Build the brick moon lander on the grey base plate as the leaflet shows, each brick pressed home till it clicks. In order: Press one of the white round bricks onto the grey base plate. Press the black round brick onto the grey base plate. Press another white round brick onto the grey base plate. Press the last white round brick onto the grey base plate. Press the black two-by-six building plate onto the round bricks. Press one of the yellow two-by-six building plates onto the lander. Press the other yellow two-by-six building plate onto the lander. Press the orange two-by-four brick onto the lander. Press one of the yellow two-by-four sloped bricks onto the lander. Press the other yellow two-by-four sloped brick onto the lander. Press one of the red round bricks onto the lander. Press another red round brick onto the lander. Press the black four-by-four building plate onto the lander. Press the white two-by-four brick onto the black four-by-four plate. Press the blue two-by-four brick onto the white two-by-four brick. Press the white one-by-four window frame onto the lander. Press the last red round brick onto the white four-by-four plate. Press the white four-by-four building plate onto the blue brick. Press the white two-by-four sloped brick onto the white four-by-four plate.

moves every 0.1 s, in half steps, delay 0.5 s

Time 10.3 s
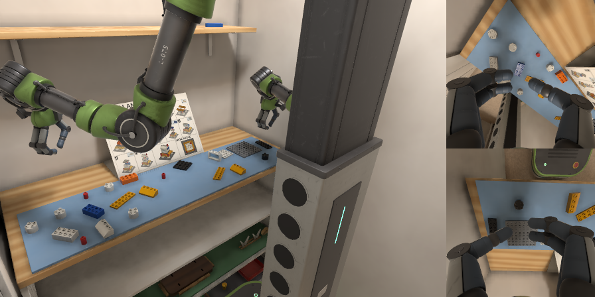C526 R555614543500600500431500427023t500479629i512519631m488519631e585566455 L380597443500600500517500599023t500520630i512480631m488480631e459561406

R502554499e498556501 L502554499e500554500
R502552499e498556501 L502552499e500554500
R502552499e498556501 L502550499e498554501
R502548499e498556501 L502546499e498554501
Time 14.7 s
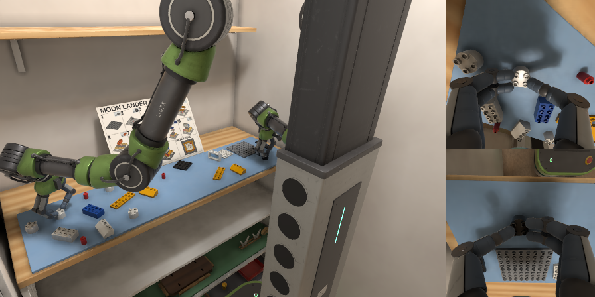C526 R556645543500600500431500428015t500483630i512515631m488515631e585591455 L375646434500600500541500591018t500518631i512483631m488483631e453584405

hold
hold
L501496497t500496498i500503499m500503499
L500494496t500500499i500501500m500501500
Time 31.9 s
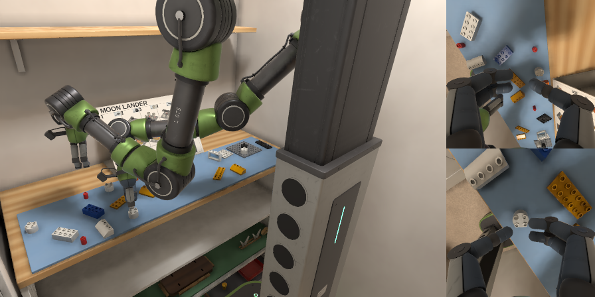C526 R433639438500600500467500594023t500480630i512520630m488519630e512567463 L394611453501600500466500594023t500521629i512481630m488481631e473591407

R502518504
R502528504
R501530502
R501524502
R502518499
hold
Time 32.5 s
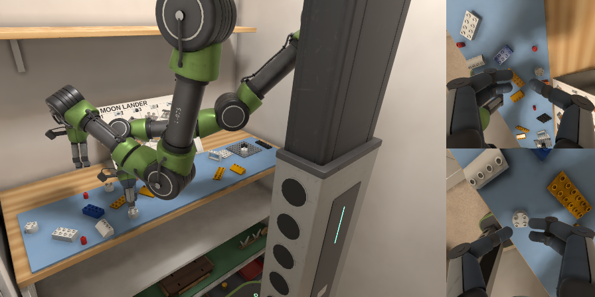C526 R433640438500600500467500594023t500480630i512520630m488519630e511566463 L394611453501600500466500594023t500521629i512481630m488481631e473591407

hold
hold
R503498501t500504500i500496500m500496500
Rt500505500i500495500m500495500
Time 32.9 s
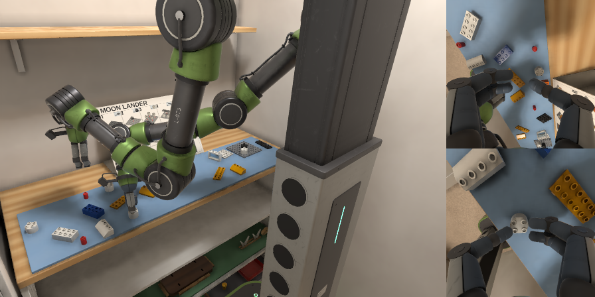C526 R433644438500600500467500594023t500480630i512520630m488519630e510565463 L394611453501600500466500594023t500521629i512481630m488481631e473591407

Rt500505500m500495500
Rt500505500i500495500m500495500
Rt500501500i500500501m500499500
Rt500503498i500498499m500499499
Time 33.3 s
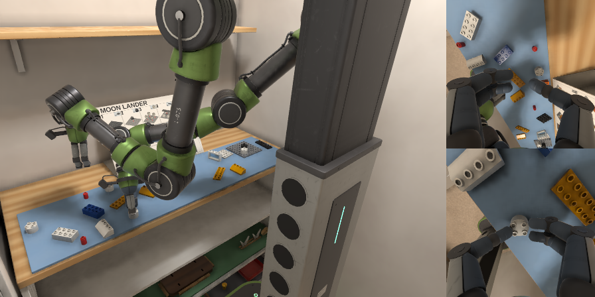C526 R433646438500600500467500594022t500480630i512519630m488519630e509564463 L394611453501600500466500594023t500521629i512481630m488481631e473591407

Rt500505496i500497498m500497498
Rt500507495i500495497m500496497
Rt500506497i500496498m500496498
Rt500505498m500497499
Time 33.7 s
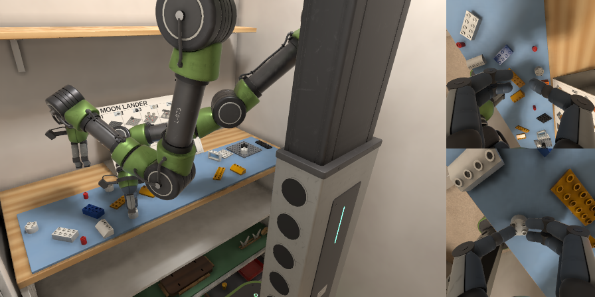C526 R433645438500600500467500594014t500484630i512516631m488515631e509564463 L394611453501600500466500594023t500521629i512481630m488481631e473591407

hold
hold
hold
hold
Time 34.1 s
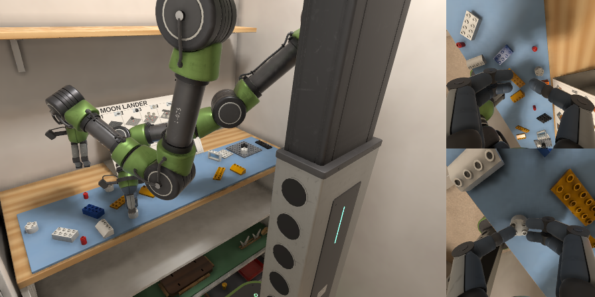C526 R433646438500600500467500594015t500484629i512516631m488515631e509564463 L394611453501600500466500594023t500521629i512481630m488481631e473591407

R505498502
hold
hold
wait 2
R508492507501496502500 L504498503
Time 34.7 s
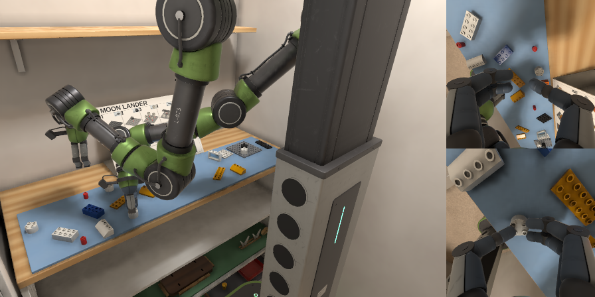C526 R433646438500600500467500594015t500484630i512516631m488515631e510564463 L394611453501600500466500594023t500521629i512481630m488481631e473591407

R516484519501490502500 L506502508
R538468550501474502500 L511514521
R554454585501460506500 L515530535500498500500
R551446620504456527500 L520552548
R536442643509456549500t500506497i500495497m500496498 L522572556501496502500
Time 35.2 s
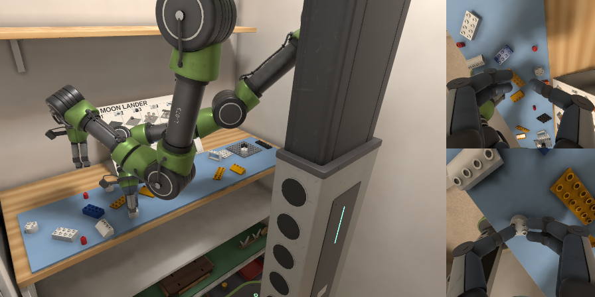C526 R433645438500600500466500594015t500484630i512516631m488515631e510565463 L394611453501600500466500594023t500521629i512481630m488481631e473591407

R523440658517456565500m500495498 L524586562501496502500
R519438667529452571500 L525592563501496502500
R527446674544444565500t500506496 L523592560501496502500
R538458678555436553500 L520588553501496502500
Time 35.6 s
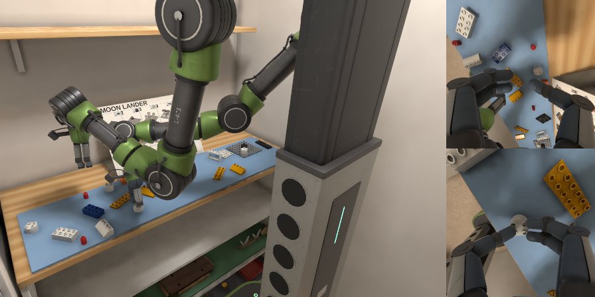C526 R438640447497600500453499588015t500484630i512516631m488515631e520574468 L395614456501600500466500594023t500521629i512481630m488481631e474591407

R557474677565426532500 L515570539
R574486675573422512500 L511546526500498500500
R592494671574422492500 L506524513
R607496664571426476500
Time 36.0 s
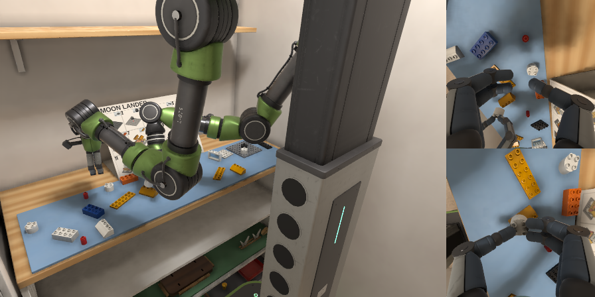C526 R441631473462593504437471572014t500484630i512516631m488515631e539585475 L399628467501600500464500593023t500521629i512481630m488481631e478591407

R620498655561432461500
R631498645552440452500
R640498636538448445500
R646498626527458442500
